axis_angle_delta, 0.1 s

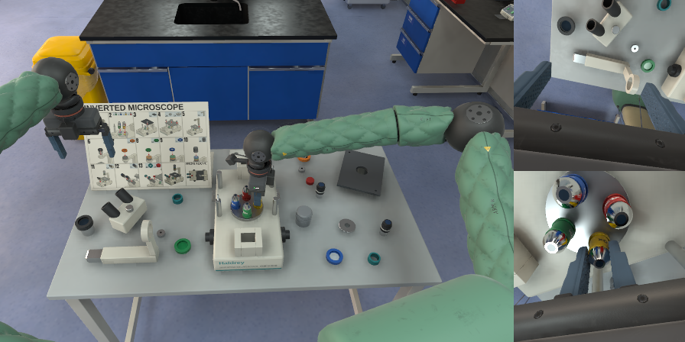R 689 149 119, 0 0 -100, 98 -18 0, 24. L 669 585 339, 0 0 -100, 0 -100 0, 110. Camera -24 206 950, 71 -5 -71, -6 -100 2

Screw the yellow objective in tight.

right position: 0.0 0.0 0.0; rotation: 0.00 0.00 -1.00 28.3; gripper: 1.8
left position: 0.0 0.0 0.0; rotation: 0.71 -0.70 0.14 0.1
